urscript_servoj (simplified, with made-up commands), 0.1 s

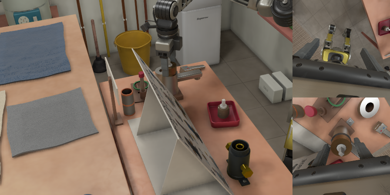R joints 48 105 -47 103 100 -90 81, 299 -526 118, 0 0 -100, -98 -17 0, 66. L joints 149 17 -97 94 -34 98 -103, 278 17 364, 0 0 -100, 0 -100 0, 110. Torso joints 377. Base. Camera 1319 50 855, -67 -45 -59, -51 86 -8
right: servoj([0.8461, 1.8411, -0.8267, 1.7958, 1.7520, -1.5655, 1.4196])
right: rq_move(102)
left: servoj([2.5938, 0.2971, -1.6931, 1.6329, -0.5860, 1.7047, -1.8001])
left: rq_move(0)
set_torso([0.377])
set_base([0.000, 0.000, 0.0000])

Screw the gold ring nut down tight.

right: servoj([0.8578, 1.8383, -0.8346, 1.7951, 1.7496, -1.5697, 0.9393])
